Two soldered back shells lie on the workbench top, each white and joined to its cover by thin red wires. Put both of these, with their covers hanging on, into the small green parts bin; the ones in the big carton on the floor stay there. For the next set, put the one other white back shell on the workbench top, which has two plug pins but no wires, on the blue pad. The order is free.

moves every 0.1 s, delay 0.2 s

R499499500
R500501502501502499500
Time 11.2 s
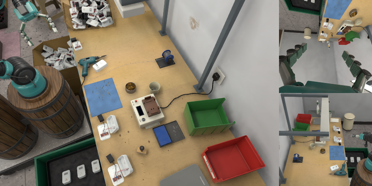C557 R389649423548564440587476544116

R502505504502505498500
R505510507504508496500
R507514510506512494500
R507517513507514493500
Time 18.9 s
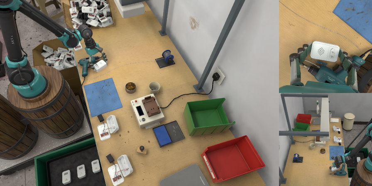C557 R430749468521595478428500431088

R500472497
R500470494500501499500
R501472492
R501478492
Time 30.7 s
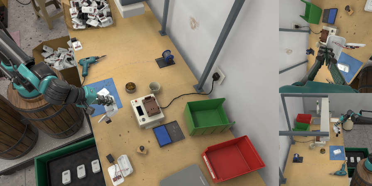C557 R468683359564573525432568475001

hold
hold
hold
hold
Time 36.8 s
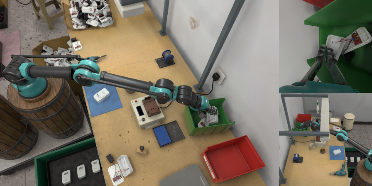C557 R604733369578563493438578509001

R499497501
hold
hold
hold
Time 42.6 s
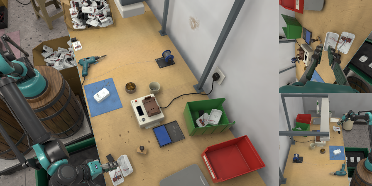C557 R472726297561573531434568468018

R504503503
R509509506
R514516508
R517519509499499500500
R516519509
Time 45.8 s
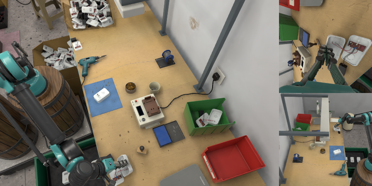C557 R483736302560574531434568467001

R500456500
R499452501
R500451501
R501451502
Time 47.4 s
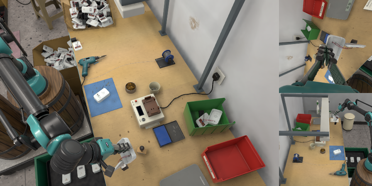C557 R489682305561573531435569467001

hold
hold
hold
hold
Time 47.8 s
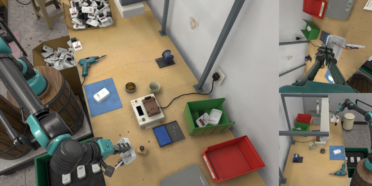C557 R489682305561573531435568467001

hold
hold
hold
hold
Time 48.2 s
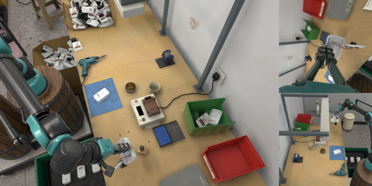C557 R489682305561573531435568467001

R504493504500501500500
R510486508500502499500
R518480514500503499500
R524477518500505498500
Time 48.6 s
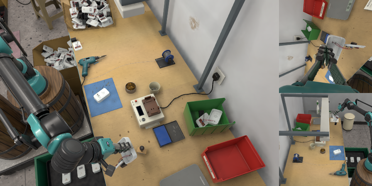C557 R490681306562573530435569468001

R532475524499506498500
R537476527499506497500
R541480530499506497500
R542485531499506497500
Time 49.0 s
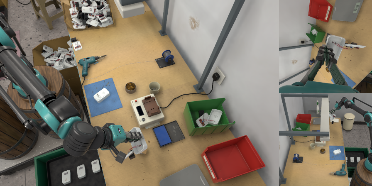C557 R504670316565572525434570472001

R543490532499506497500
R544494532499506497500
R544496532500506497500
R544496532500506497500
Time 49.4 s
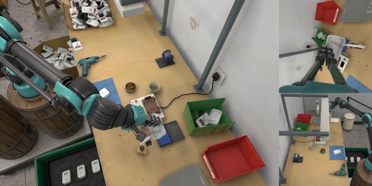C557 R523667329569570518434571477001

R544497531499506497500
R544497531499506497500
R544497531499506497500
R544496532499505497500
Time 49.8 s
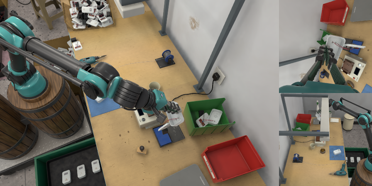C557 R543666342573568511434573482001

R544496532499505497500
R544497532499506498500
R544497532499506498500
R544497532500506497500
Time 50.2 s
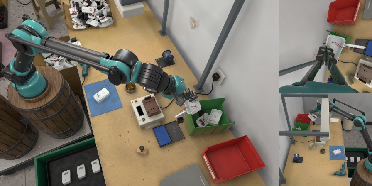C557 R559665354575566506435575486001

R543500530500505497500
R541506529499505498500
R533519523499504499500
R523532516500503501500
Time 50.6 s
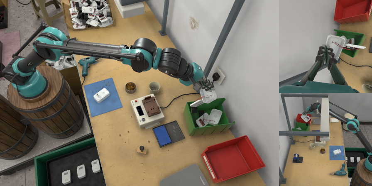C557 R579665367577564499436576490001

R512539508501502502500
R504542503501501504500
R500542501501500504500
R501542499501499504500
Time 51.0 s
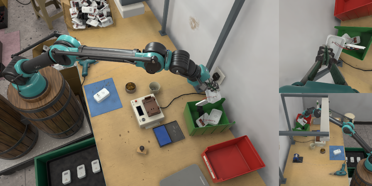C557 R588683373575566496434575494001

R505539496501500504500
R510536494501500504500
R511533493500500503500
R510531494499500502500
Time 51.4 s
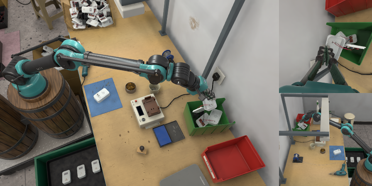C557 R591701371571570497430571495001

R506530497499500502500
R503530500499499503500
R500530500498499503500
R500529501
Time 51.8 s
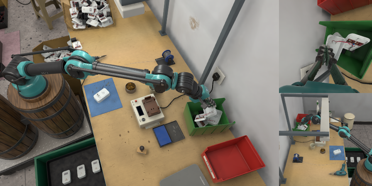C557 R594715369569573497427568493001

R500524501499500502500
R500517501
R499508501
hold
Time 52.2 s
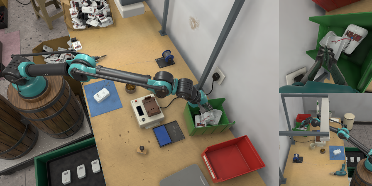C557 R595726369567574496426566492001

hold
hold
hold
hold
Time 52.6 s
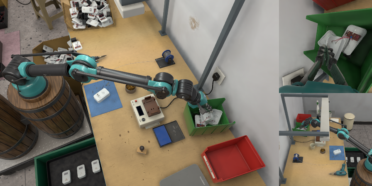C557 R595727370567575496425566492001

hold
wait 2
R499500501500500501500
R499503501499500501500
R499504501
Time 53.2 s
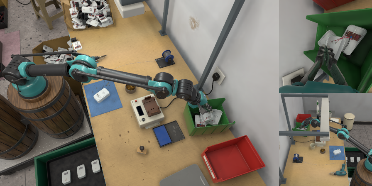C557 R595727370566575496425566492001

R499503500
R499503500500499501500
R499504500
R499505500
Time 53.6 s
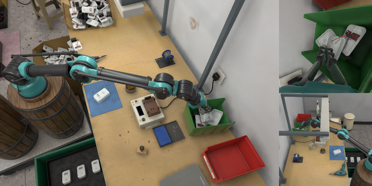C557 R595730370566575495425565491001

R499496500
hold
hold
hold
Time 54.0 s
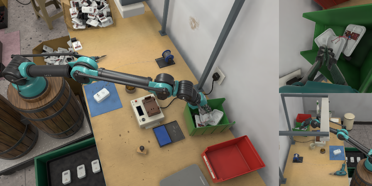C557 R595730370565576496424565491001

hold
hold
hold
R499497501500500500512
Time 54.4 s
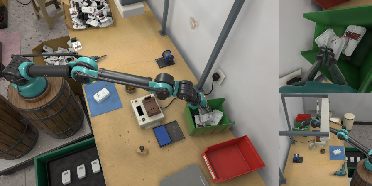C557 R595730370565576496424565491001

hold
hold
R498498500
hold
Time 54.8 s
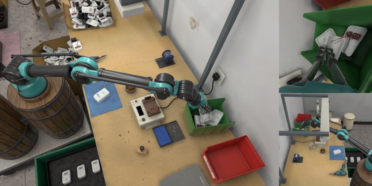C557 R595730370565576496424564491013

hold
R496494501
R491488501
R485479501500500499500
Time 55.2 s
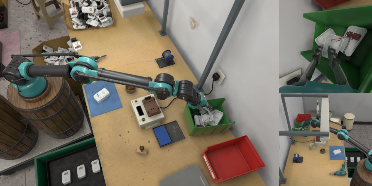C557 R595730370565576496424564491018

R483470501
R485462501500501497500
R491455500501501495500
R493451500501501494500
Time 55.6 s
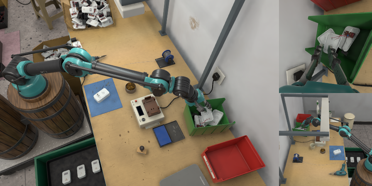C557 R589721370566575496425565491018

R491451500501501494500
R482455503501500495500
R468462505501500497500
R457469508
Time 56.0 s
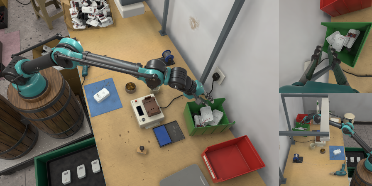C557 R586701370572569496430571493018

R452475510500500499500
R452478510
R454480509
R461483508
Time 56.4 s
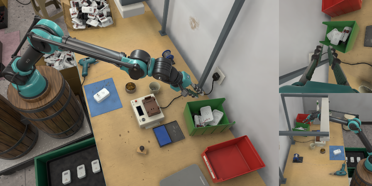C557 R568689374574568496432573493018

R472488506
R483492503
R492495501
hold
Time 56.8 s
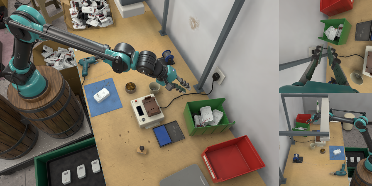C557 R554684377574568496432573493018

hold
R499498501500500500540
R499498501500500500540
R499498501500500500540
R499498500500500500540
R499498500500500500540
